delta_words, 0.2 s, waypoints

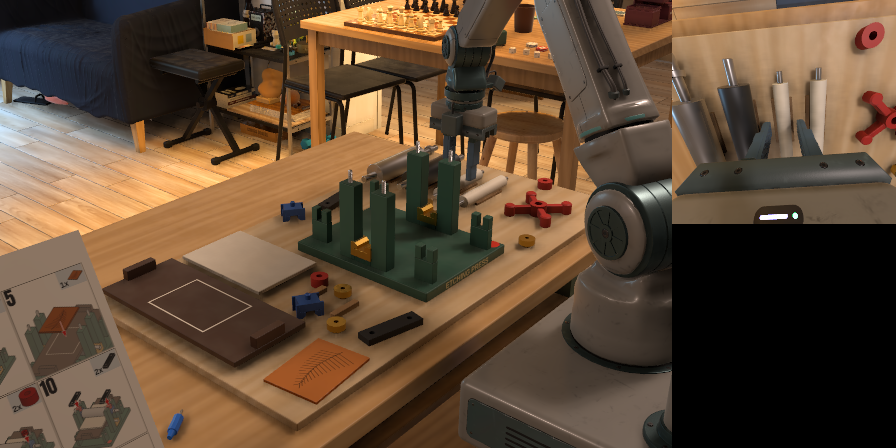R 214 566 1433, -1 100 -1, 74 0 -67, 36. Base. Camera 615, -1 42 91, 100 2 0

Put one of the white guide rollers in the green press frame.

R left 1 down 14 near 1 tipaway 0
